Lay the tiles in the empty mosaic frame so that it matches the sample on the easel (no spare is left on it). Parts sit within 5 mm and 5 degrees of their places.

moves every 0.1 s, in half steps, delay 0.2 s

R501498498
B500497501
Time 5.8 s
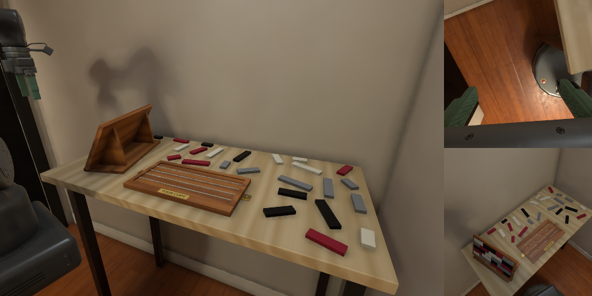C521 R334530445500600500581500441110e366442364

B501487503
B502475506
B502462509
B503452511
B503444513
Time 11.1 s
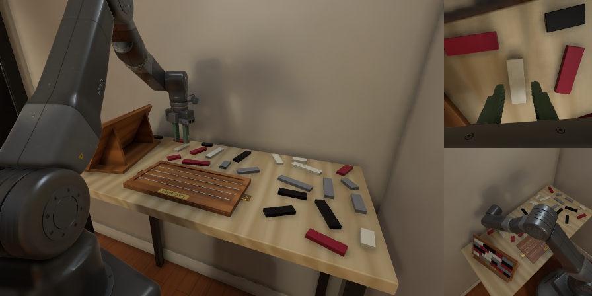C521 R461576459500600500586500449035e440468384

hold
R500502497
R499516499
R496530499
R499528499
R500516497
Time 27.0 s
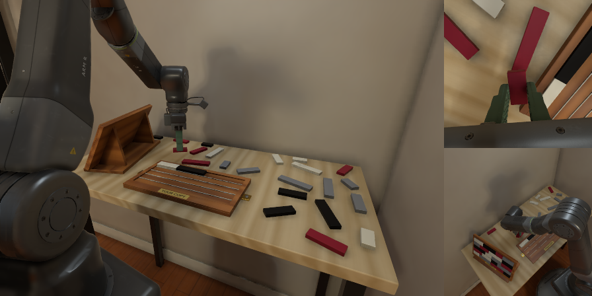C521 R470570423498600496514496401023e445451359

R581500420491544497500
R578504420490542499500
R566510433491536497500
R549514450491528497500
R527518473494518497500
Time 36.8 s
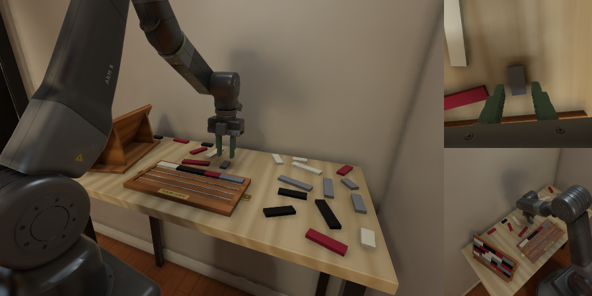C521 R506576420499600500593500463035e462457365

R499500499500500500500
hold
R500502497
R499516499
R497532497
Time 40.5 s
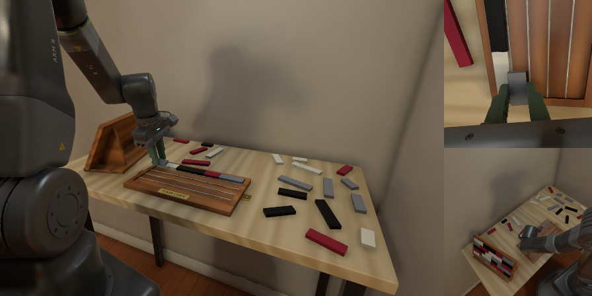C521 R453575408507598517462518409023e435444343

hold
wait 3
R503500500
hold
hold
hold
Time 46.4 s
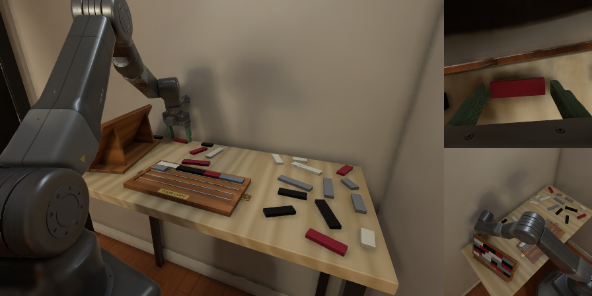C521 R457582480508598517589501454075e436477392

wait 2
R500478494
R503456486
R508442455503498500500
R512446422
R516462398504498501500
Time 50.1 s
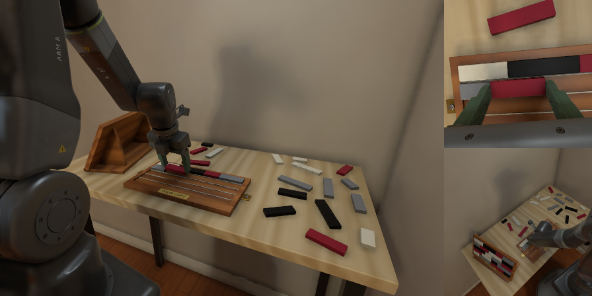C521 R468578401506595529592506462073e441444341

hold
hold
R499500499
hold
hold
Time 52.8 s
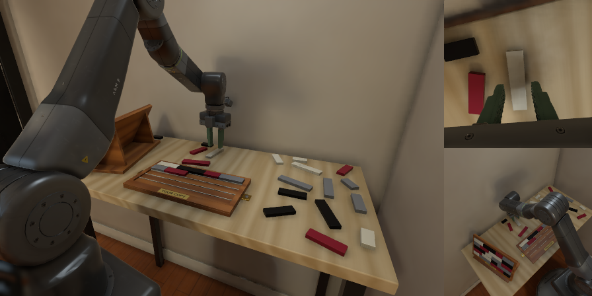C521 R496577447500600500586500449035e458467379

hold
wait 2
R497518497
R496534496
R497532497
R499516499
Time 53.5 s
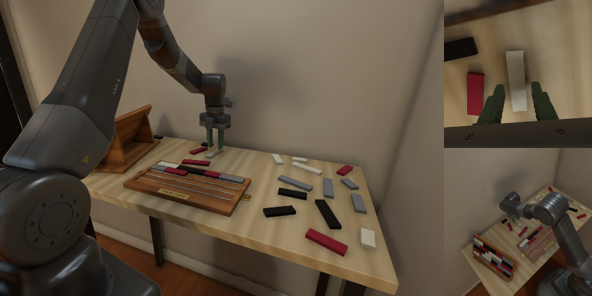C521 R496579446500600500586500449035e458467380

R499506499
hold
hold
R500498497500500500479
hold
hold
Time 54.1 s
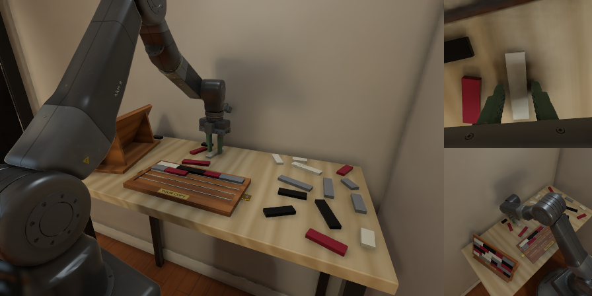C521 R496583446500600500586500449035e458469381

hold
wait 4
R500480497503508500500
R500460492503520500500
R495446468504538499500
R491446441507552499500
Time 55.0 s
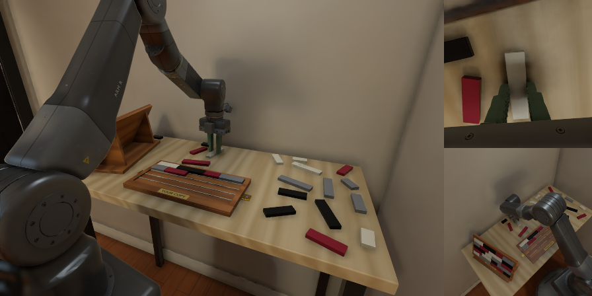C521 R496581446500600500585500447023e458468381

R488458421508560500500
R488478410508562500500
R488492407507562501500
R488496407507562501500
R486498405509562503500
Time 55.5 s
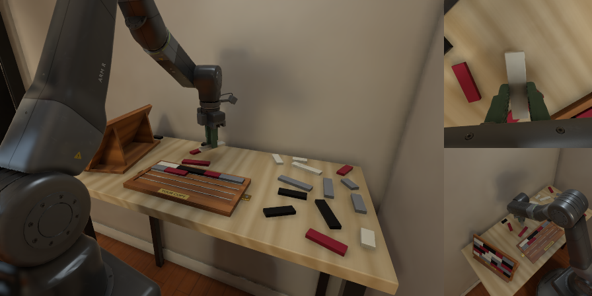C521 R493570428503600507547505412023e453453360

R486500405510562504500
R486500405510562504500
R488504410510560504500
R488510424509552506500
R492518442507540504500
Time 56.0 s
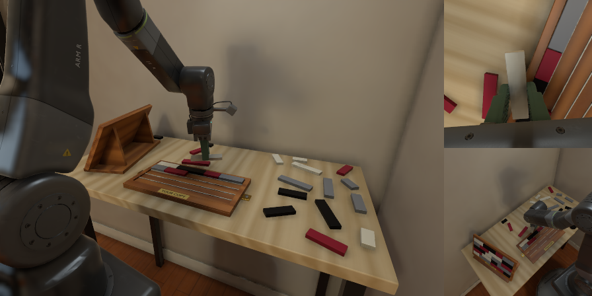C521 R490571403505599514491514401023e448445342

R497520469504528501500
R498518490501518501500
R499512499
R499504499
hold
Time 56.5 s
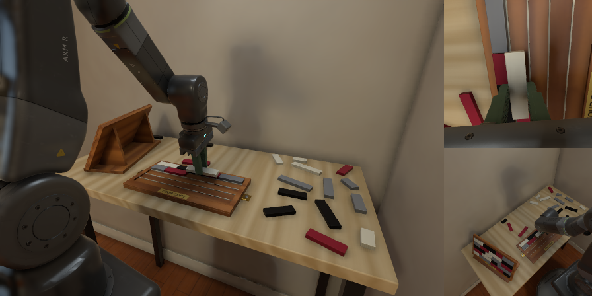C521 R488575393507598517463518409023e448444340

hold
R497506500501500501500
R494516500
R496518501
R497516500
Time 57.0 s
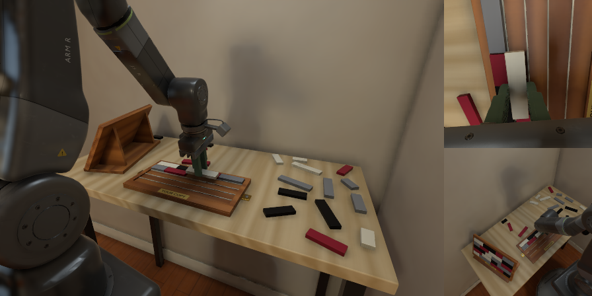C521 R488577393506598517462518409023e449444341

R496508499501500499500
R494504497501500499512
R494500497
hold
hold
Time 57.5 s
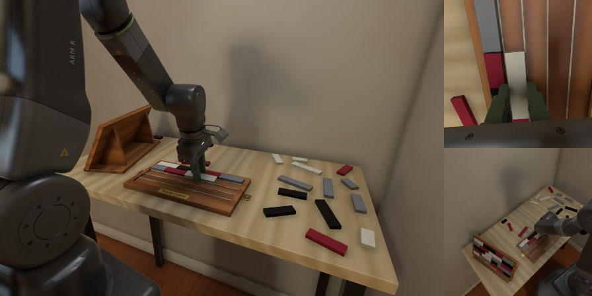C521 R487579393507598517462519409023e449445343

hold
hold
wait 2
R504478499499500501500
R514460494
R547454487496500501500
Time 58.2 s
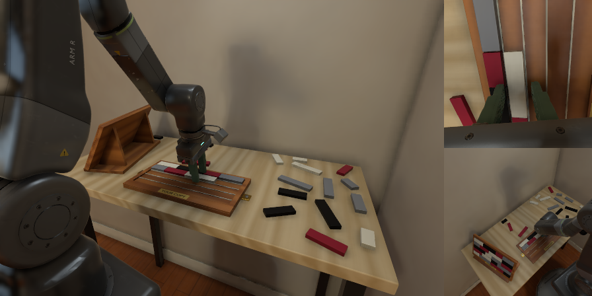C521 R487578393507598517462518409035e449445342

R580464478493500501500
R603478475492498503500
R609492472492498503500
R610498470492500503500
R607500471493500501500
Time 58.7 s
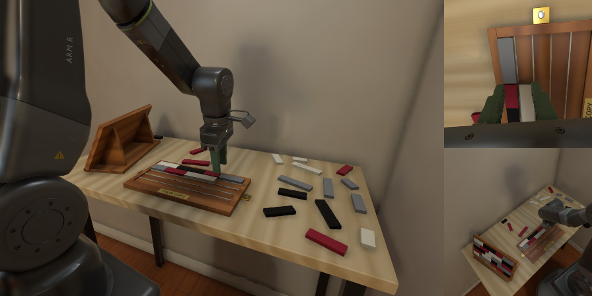C521 R507570388504599512463512408035e456445339

R607500471492498500500
R607500471492498500500
R607502471492498503500
R604506471492500503500
R587514476493500501500
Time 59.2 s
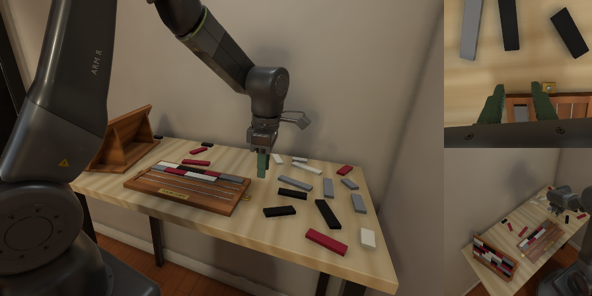C521 R534570381502600505463506407035e470450343

R563522484
R534524491496500499500
R510520496
R499512499
hold
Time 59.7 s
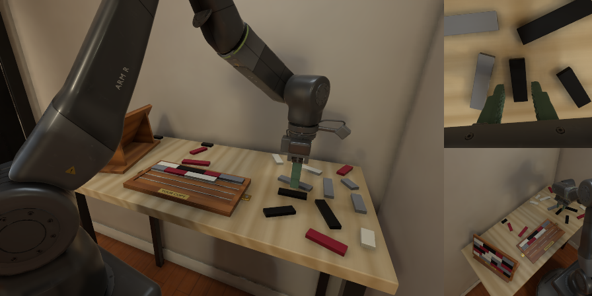C521 R552576376500600500463500407035e485459347

hold
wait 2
R497498500
R496498501
hold
hold
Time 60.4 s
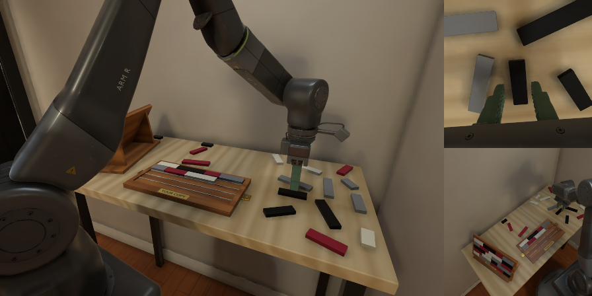C521 R551576376500600500463500407035e486459347

hold
R496516499
R493532499
R493530499
R496516499
hold
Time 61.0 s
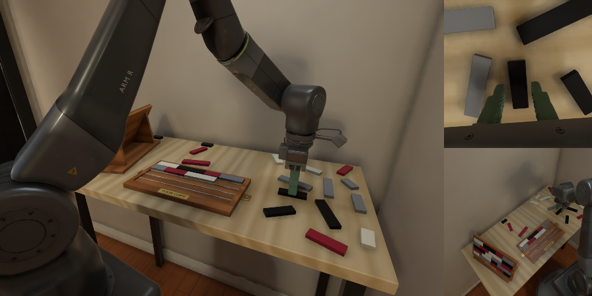C521 R551581376500600500463500407035e487460349

R499500499
R497500500500500500479
hold
hold
hold
hold
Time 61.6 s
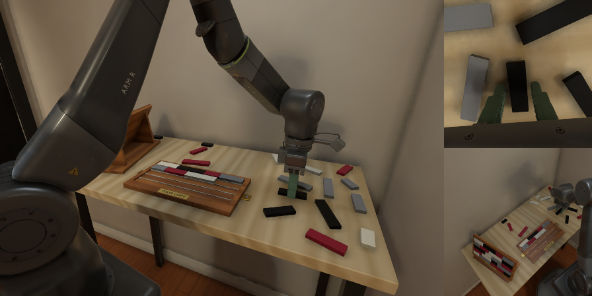C521 R550583376500600500463500407025e488461349

hold
R497482500
R492462500503500500500
R469446506506500497500
R444444509508500497500
R422458514508500497500
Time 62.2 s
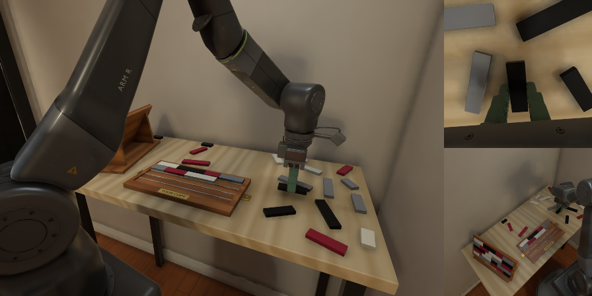C521 R549578377500600502463502407023e486459348

R411478517508502497500
R407492518508502497500
R405496517510502496500
R405500517510502496500
R408504517508500497500
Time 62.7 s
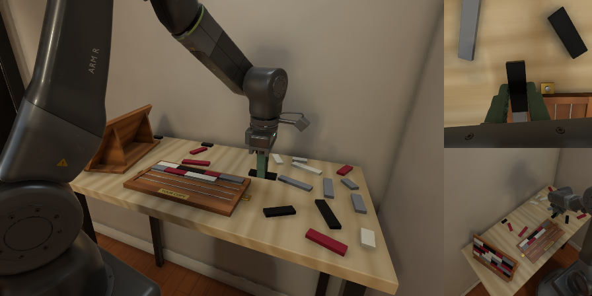C521 R528570381504599509463510408023e469449342

R425510514507500499500
R444516509507500499500
R469520506
R489520503503502500500
R499512499
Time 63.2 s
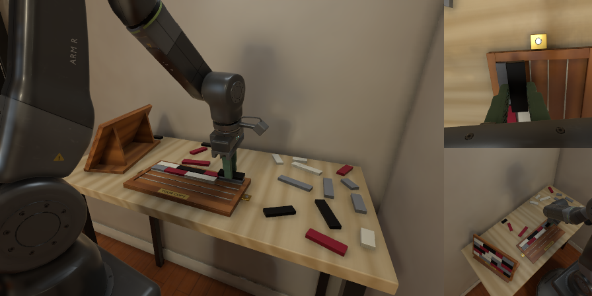C521 R508573385507598516463518409023e457445338

hold
hold
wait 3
R500500500
hold
R501500499
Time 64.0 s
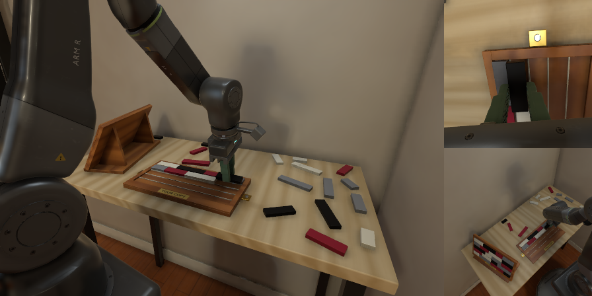C521 R508575385507598517462518409023e457445340

hold
hold
hold
R494506500
R490514502
R493518501
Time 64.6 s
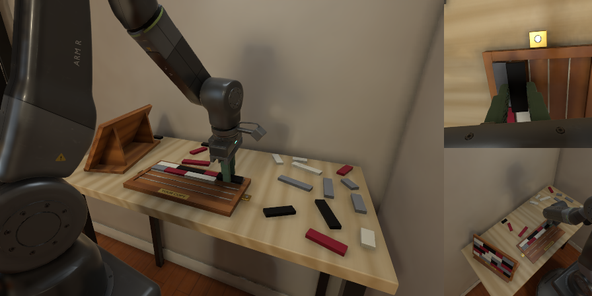C521 R508576385507598517462518409023e458446340

R497516500
R497510497501500501500
R499502496501500501512
R499498496
hold
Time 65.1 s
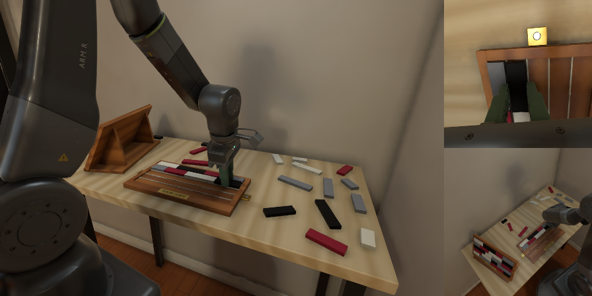C521 R507580385507598517462518410023e459447343

hold
hold
hold
R503480497500506500500
R513462493499514501500
R542456477497530506500
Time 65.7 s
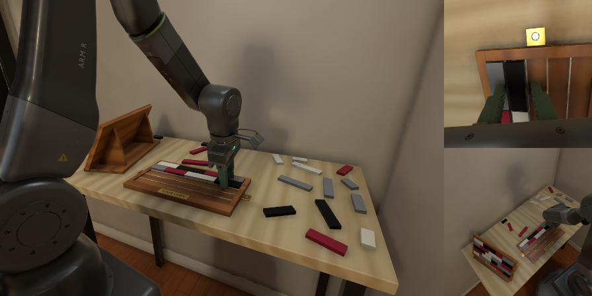C521 R507579385507598517461518410035e459447342

R573462462496544510500
R591478455496550510500
R597492452496552510500
R600498452494552509500
R600500452493552507500
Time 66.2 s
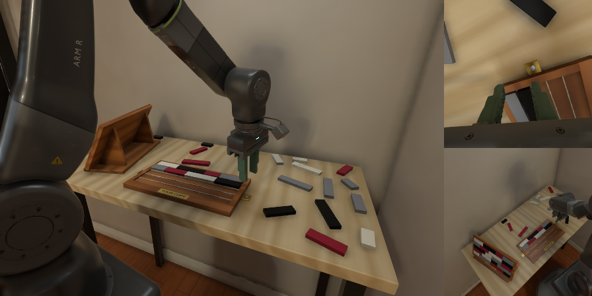C521 R523570377505599512432512428035e462446337

R597500452493552507500
R597500452494552506500
R597502452493552504500
R593506454492552503500
R577514461493544501500
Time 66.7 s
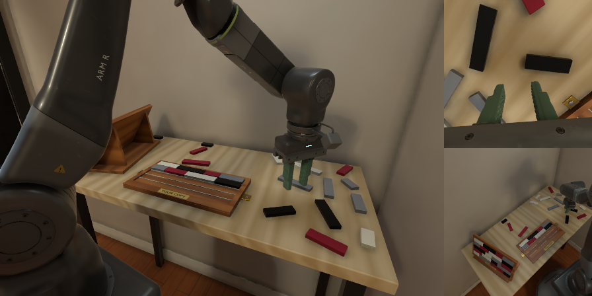C521 R553571363501600505404502473035e483454338

R558520470496536501500
R531522483497524500500
R508520494497514500500
R497512500499506499500
hold
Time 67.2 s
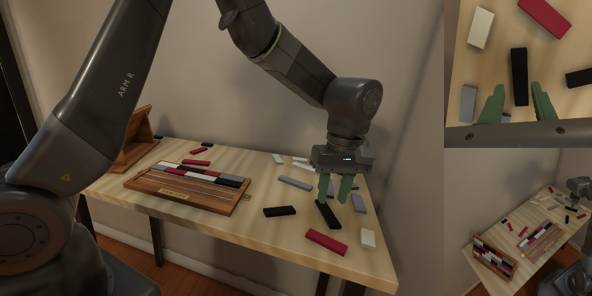C521 R566576356500600500400500502035e494461339

hold
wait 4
R494496500
hold
R497498500
hold
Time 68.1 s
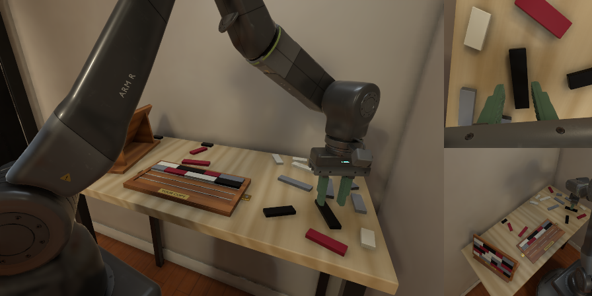C521 R566576356500600500400500503035e494461339

R499502499
R496516499
R493530499500502500500
R493528499
R494516500
